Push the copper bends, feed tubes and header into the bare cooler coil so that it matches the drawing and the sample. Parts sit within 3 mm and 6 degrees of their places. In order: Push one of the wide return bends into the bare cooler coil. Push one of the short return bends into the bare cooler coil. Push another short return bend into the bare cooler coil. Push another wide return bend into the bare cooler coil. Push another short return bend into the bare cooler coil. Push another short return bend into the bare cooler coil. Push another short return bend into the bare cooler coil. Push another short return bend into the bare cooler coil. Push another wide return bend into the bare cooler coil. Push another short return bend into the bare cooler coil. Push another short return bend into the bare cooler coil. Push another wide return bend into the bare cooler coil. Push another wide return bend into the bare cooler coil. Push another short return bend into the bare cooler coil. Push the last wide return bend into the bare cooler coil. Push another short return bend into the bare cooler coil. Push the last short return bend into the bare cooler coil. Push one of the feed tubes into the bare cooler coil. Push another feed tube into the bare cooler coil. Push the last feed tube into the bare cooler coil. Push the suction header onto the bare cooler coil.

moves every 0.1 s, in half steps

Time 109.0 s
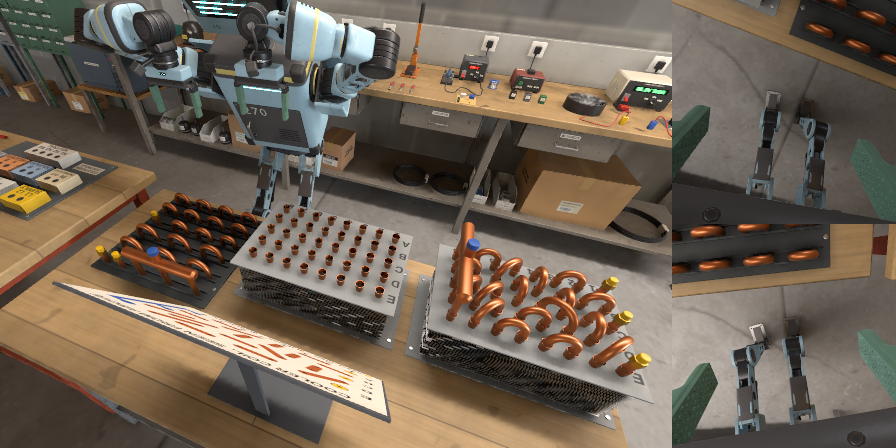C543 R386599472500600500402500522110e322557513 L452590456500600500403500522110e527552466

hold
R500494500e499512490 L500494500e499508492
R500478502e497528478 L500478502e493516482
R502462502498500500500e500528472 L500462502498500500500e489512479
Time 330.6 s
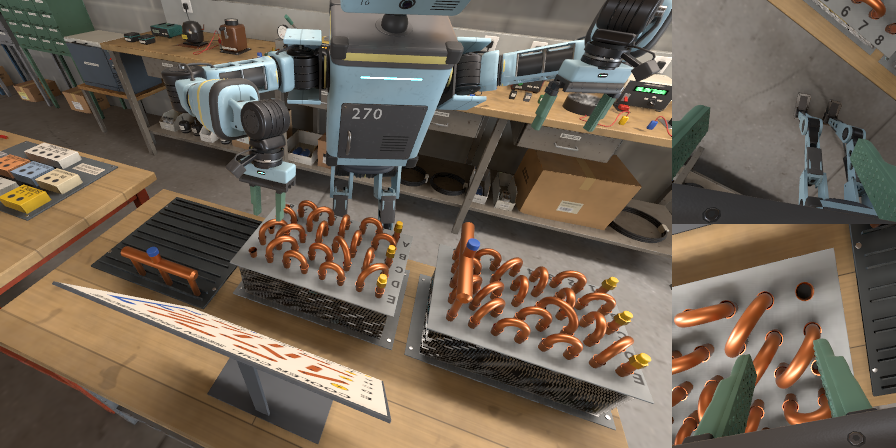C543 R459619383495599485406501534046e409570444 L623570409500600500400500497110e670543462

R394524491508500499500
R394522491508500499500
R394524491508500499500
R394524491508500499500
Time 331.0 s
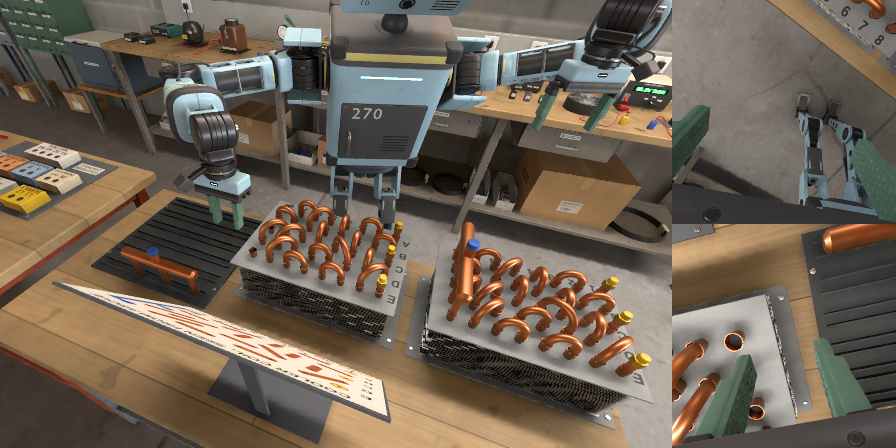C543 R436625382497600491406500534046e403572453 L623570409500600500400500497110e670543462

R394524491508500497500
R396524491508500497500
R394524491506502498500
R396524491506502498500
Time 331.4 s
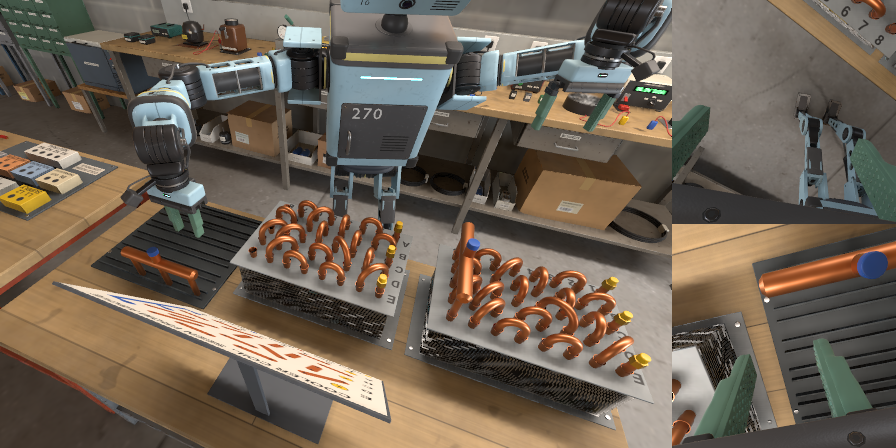C543 R413630380499600497406500534046e401574457 L623570409500600500400500497110e670543462

R394524491506500498500
R400524491
R412526492502500502500e507500484
R436528494
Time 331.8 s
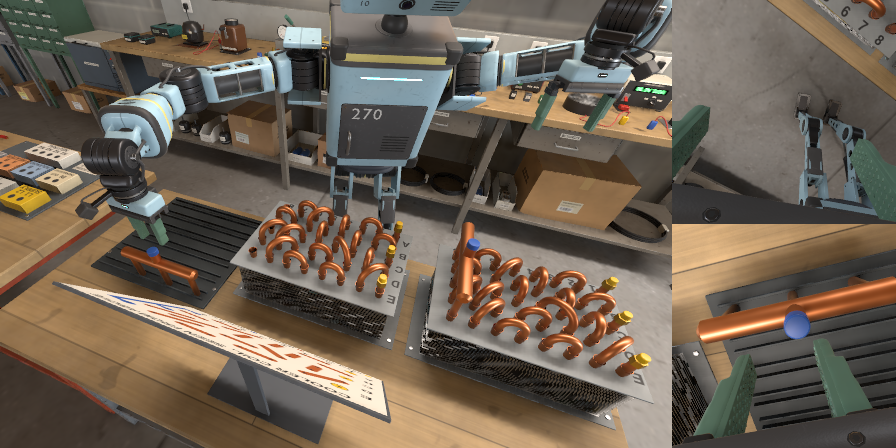C543 R393636378500600500406500534046e403575455 L623570409500600501400500497110e670544462

R466530494
R488524497
R496512500500500500500
hold
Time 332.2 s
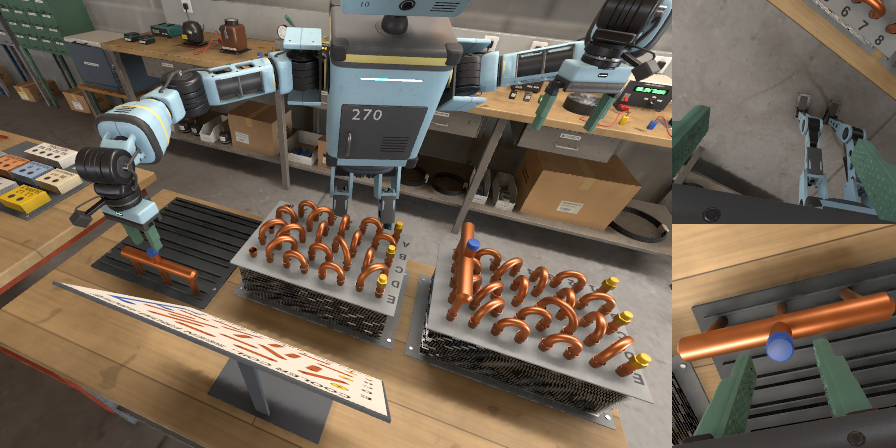C543 R390640378500600500406500534046e404576453 L623570409500600500400500497110e670544462

hold
R502500500
R502508500
R502522498
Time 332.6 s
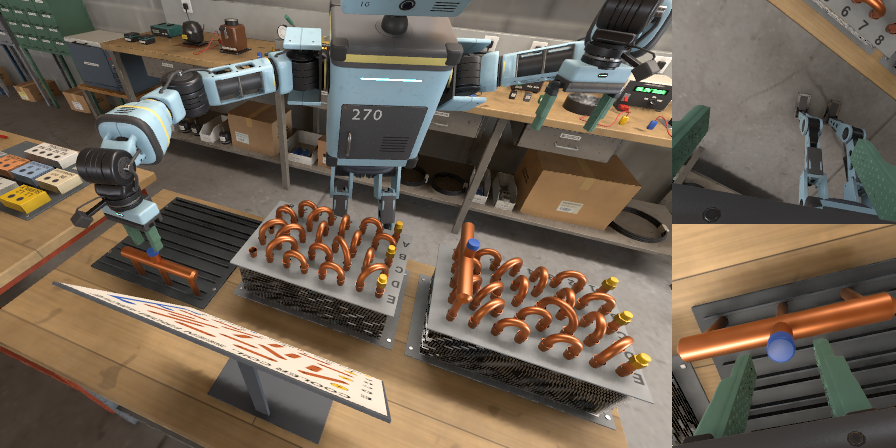C543 R390641378500600500406500534046e404577453 L623570409500600500400500497110e670544462

R502534498
R502540498
R502538498
R504534498
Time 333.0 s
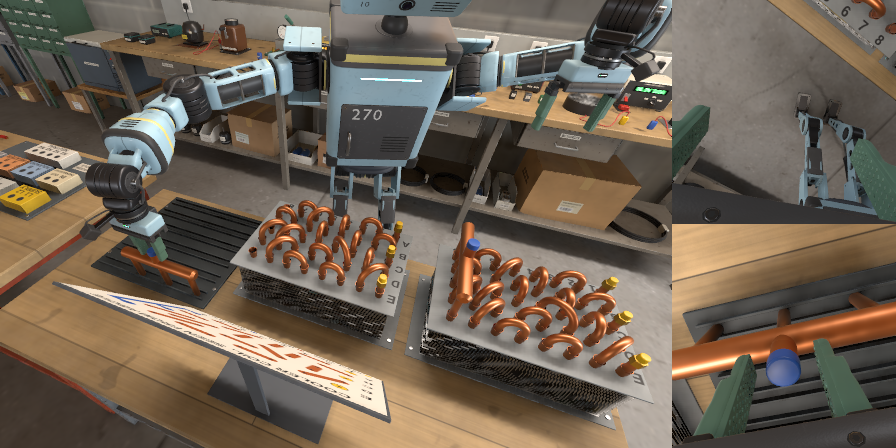C543 R390649378500600500406500534046e405580452 L623570409500600500400500497110e670544462

R502522500
R500510500
hold
hold
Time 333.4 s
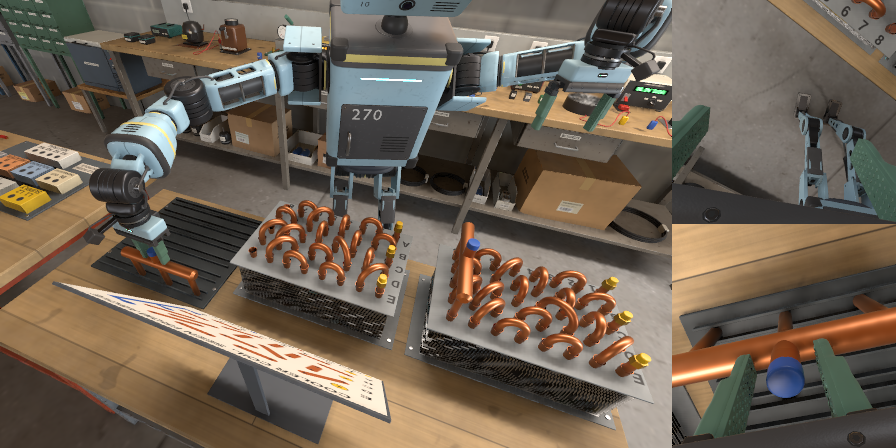C543 R391651377500600500406500534046e405581451 L623570409500600500400500497110e670544462

R500500500500500500460
R500500500500500500460
R500500500500500500464
hold
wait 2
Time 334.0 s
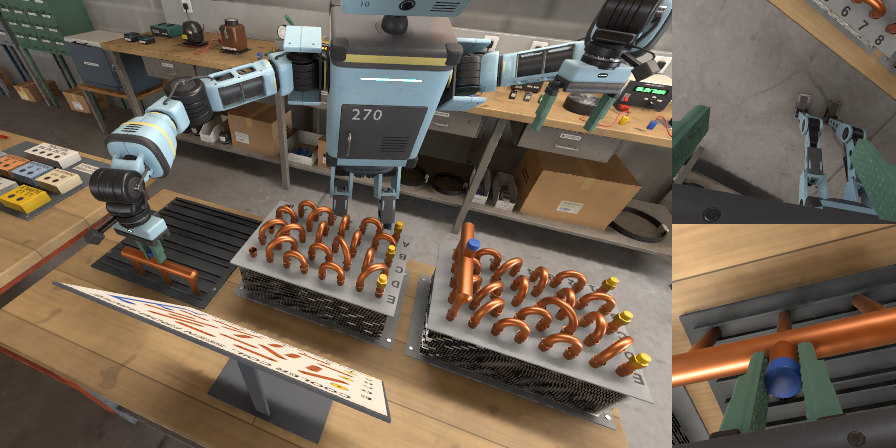C543 R391651377500600500406500534023e405581451 L623570409500600500400500497110e670544462

R500488500
R500470500
R508444503
R520420505
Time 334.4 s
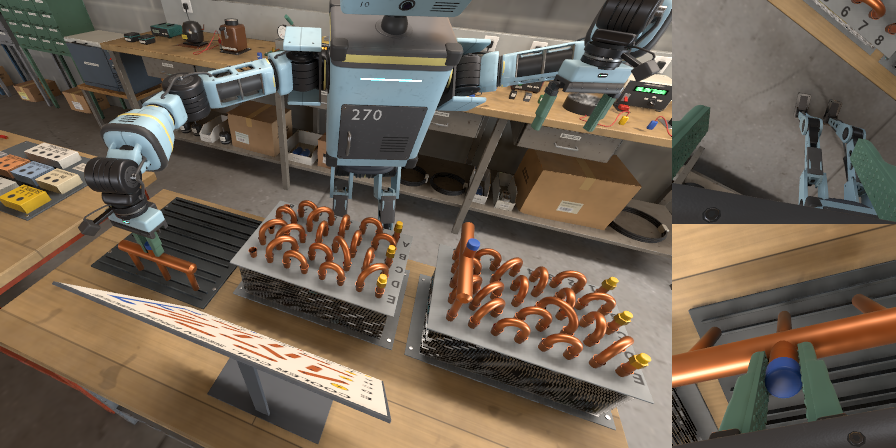C543 R392643378500600500406500534023e404578452 L623570409500600500400500497110e670544462

R533416510500510500500
R543430513500522500500
R547448513500530500500
R547462513500534498500
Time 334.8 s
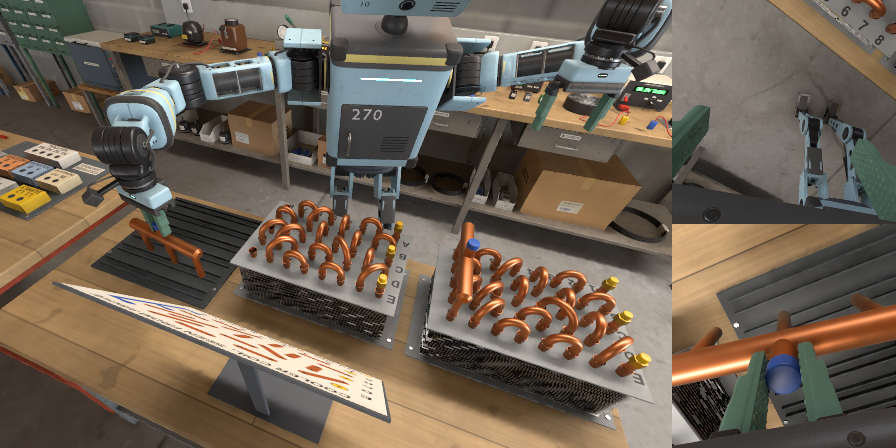C543 R401629380499600499414500550023e401574457 L623570409500600500400500497110e670544462

R545470513500536498500
R545472513502536500500
R545472511502536500500
R545472511500536498500
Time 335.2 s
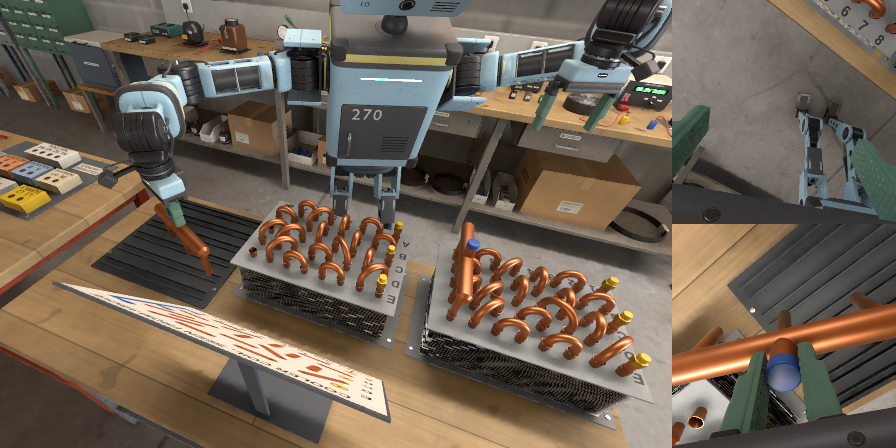C543 R411623383499600500430499572023e400572458 L623570409500600500400500497110e670544462

R545472513500536498500
R545474513500536500500
R545474513500536500500
R545472513500536500500e502486496
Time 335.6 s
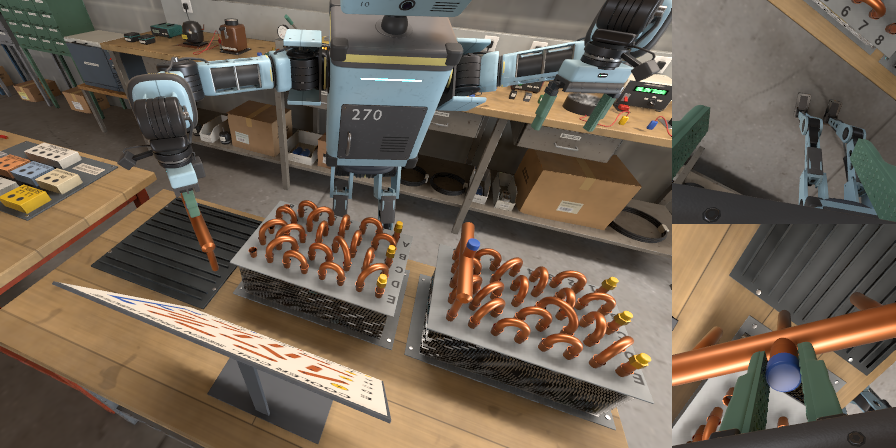C543 R421617386500600500453500588023e400571459 L623570409500600500400500497110e670544462

R545472511500536500500
R545474511500536498500
R545478513500536498500
R547474513500536500500
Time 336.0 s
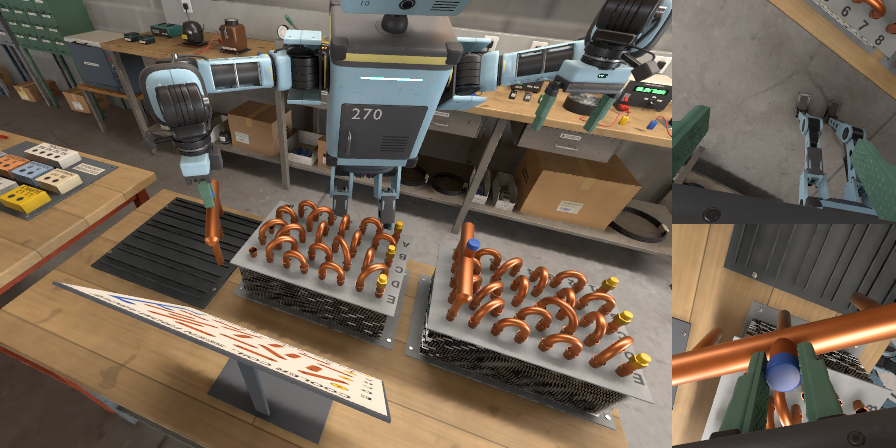C543 R431612388500600500479500598023e401569458 L623570409500600501400500497110e670544462

R547476513500536500500
R547478513500536500500
R547480513500536498500
R549480513500536498500
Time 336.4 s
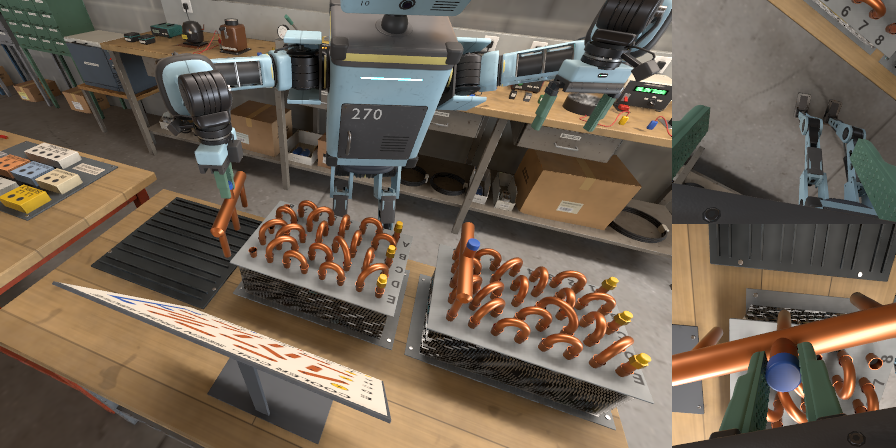C543 R441608391500600500506500600023e402568456 L623570409500600500400500497110e670544462

R551482515502536500500
R555486516502536500500
R561492516500532500500e513490479
R567500519500524500500e513490479
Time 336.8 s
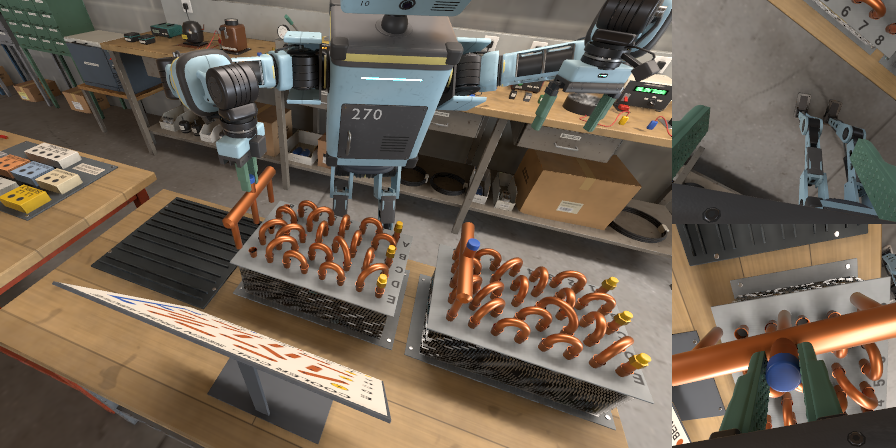C543 R454605394500600500531500595023e404567452 L623570409500600501400500497110e670544462

R557510516500512500500
R530524508500504500500
R508524503
R500512502
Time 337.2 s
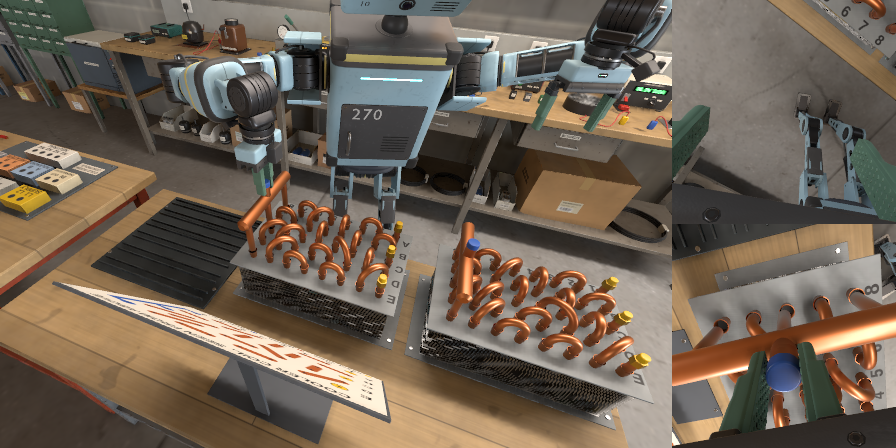C543 R459610396500600500534500594023e406567449 L623570409500600500400500497110e670544462

hold
hold
hold
R500500502500504500500
R500504506
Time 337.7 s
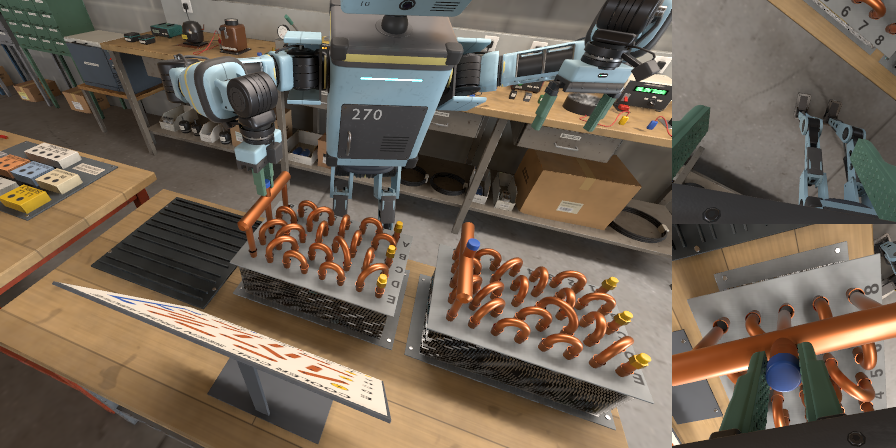C543 R460610396500600500535500594023e406567449 L623570409500600500400500497110e670544462

R500506506500504500500
R500508502
R500512500
R500514500
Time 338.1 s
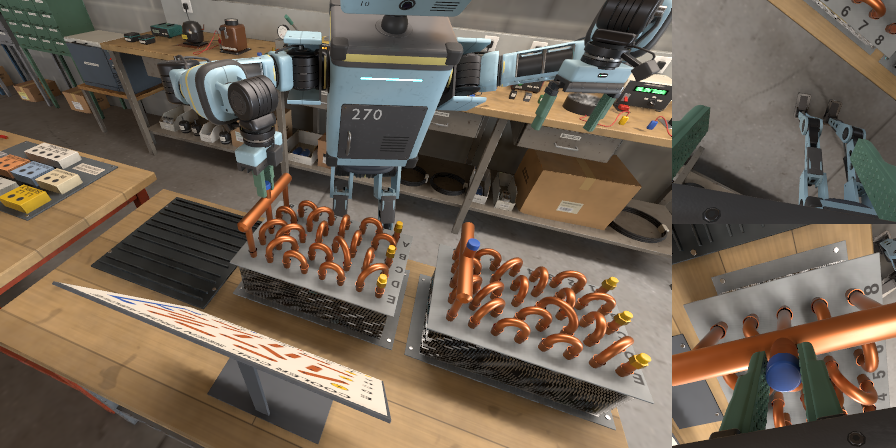C543 R459612397500600500537500593023e405568450 L623570409500600500400500497110e670544462

R500516500
R500516500
R500510500
R500506500
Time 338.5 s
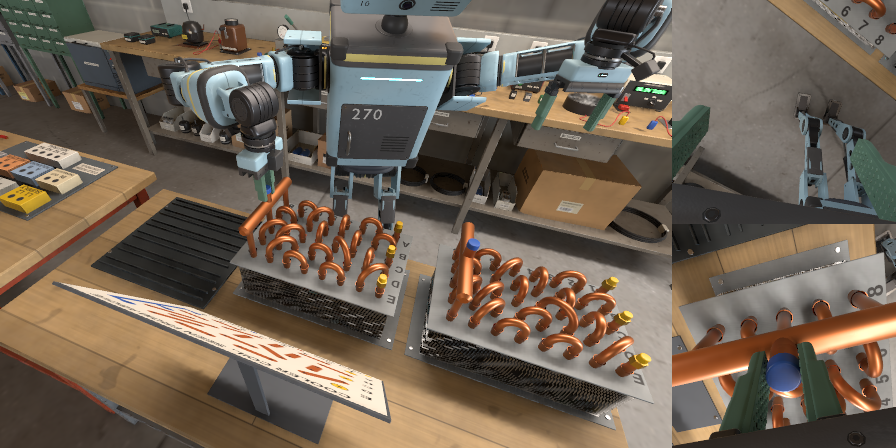C543 R460615397500600500536500593023e405569450 L623570409500600500400500497110e670544462

hold
hold
R500508500500500500510
R500508500500500500509
hold
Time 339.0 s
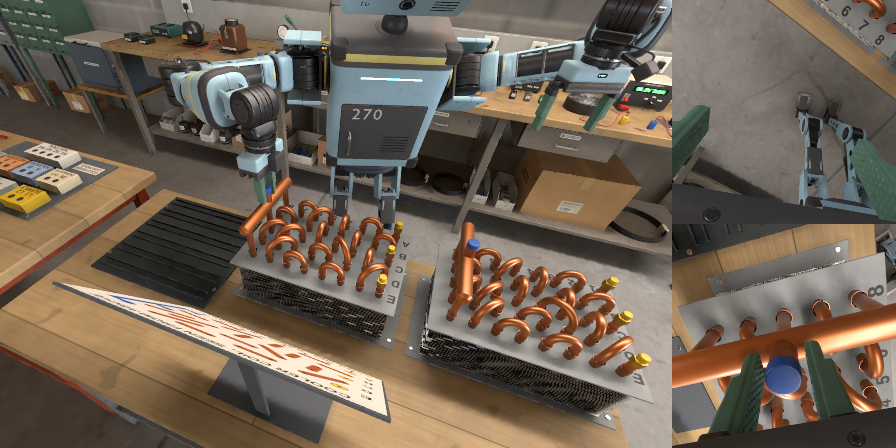C543 R460616397500600500536500593032e405570450 L623570409500600501400500497110e670544462

hold
R500496502
R500480502
R500464500
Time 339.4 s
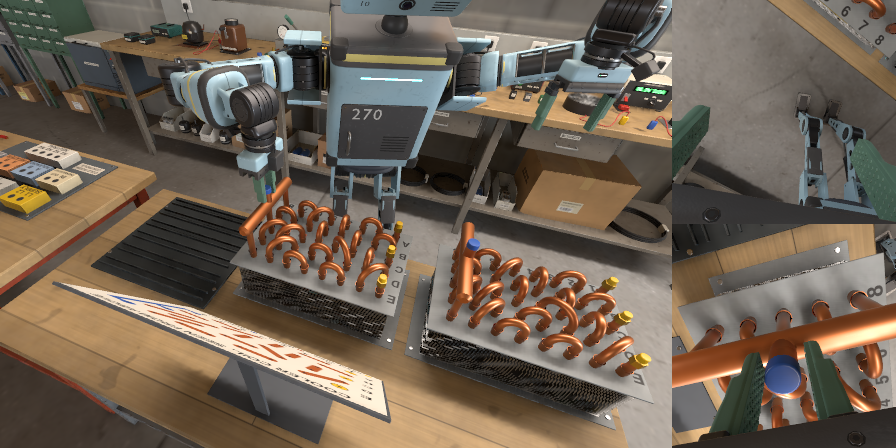C543 R460614397500600500536500593032e405569450 L623570409500600500400500497110e670544462

R500450500
R494442502
R473440518
R448442535500500500528
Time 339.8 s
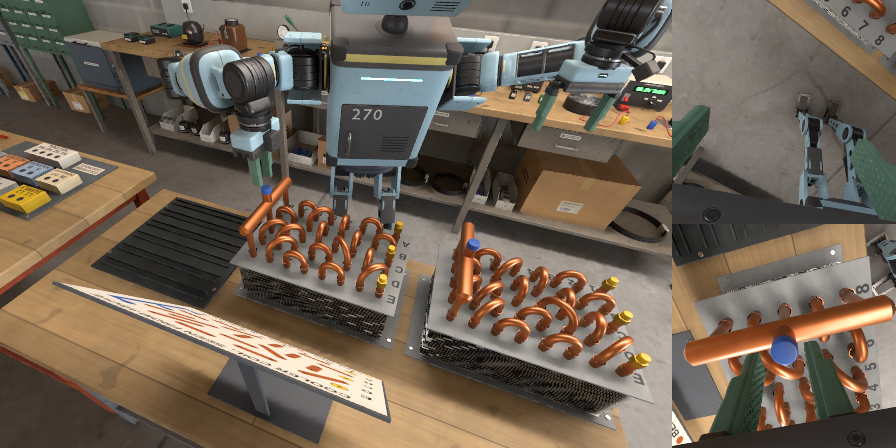C543 R457602399500600500537500593032e405565451 L624570408500600501400500497110e670544462

R429456547
R420472553
R425482549
R437484542
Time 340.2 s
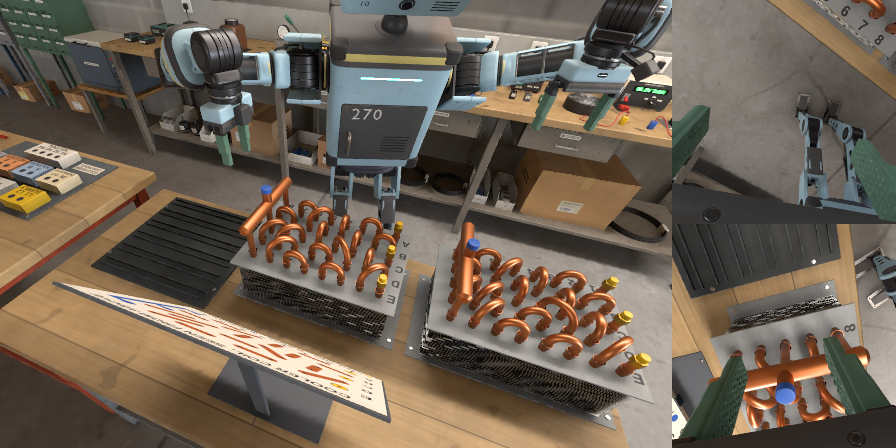C543 R441595409500600500537500593060e397565466 L623570409500600500400500497110e670544462

R454488531
R468492522
R483498511
hold
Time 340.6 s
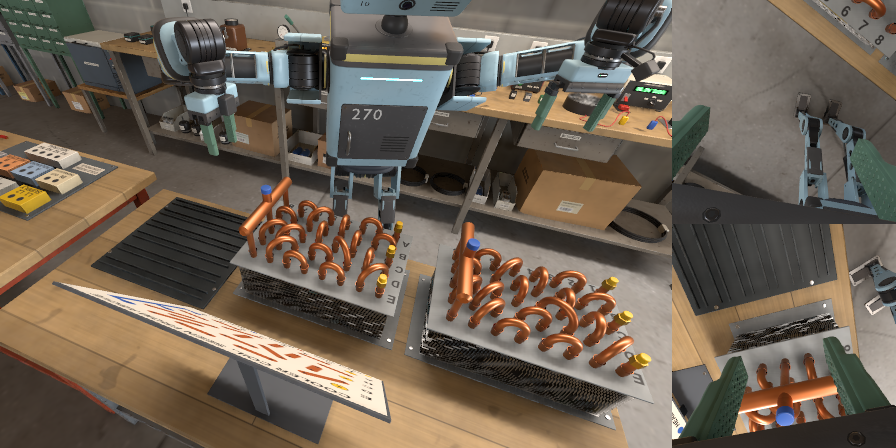C543 R434593414500600500536500593060e394566474 L623570409500600500400500497110e670544462

hold
hold
hold
hold
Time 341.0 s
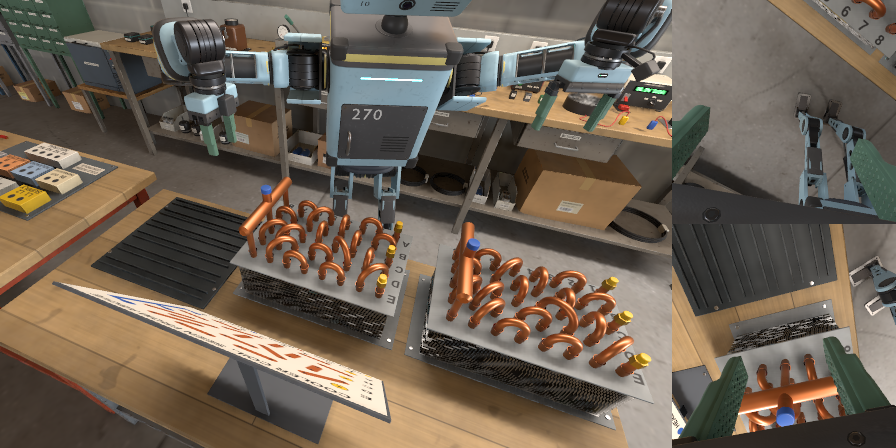C543 R434593414500600500537500593060e395566474 L623570409500600500400500497110e670544462

hold
hold
hold
hold
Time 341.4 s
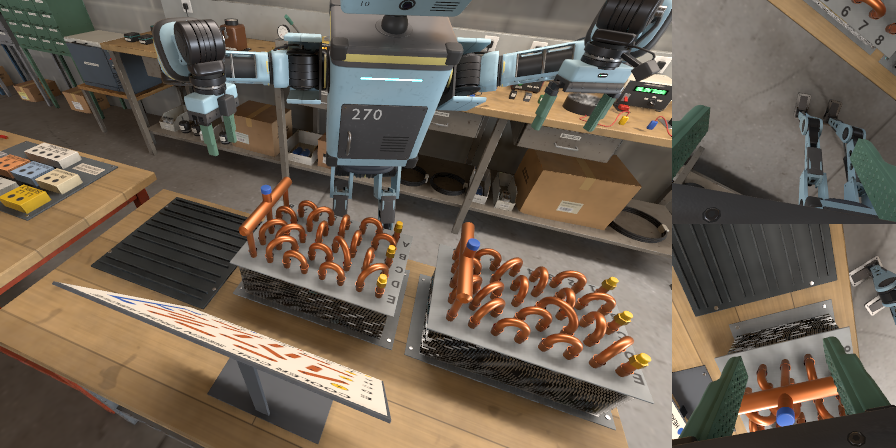C543 R434593414500600500537500593060e395566474 L623570409500600500400500497110e670544462

hold
hold
hold
hold
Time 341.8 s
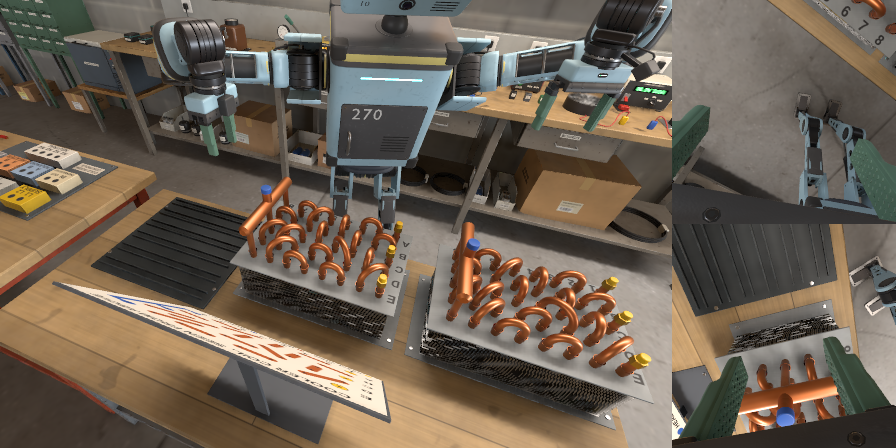C543 R434593414500600500537500593060e395566474 L623570409500600500400500497110e670544462

done
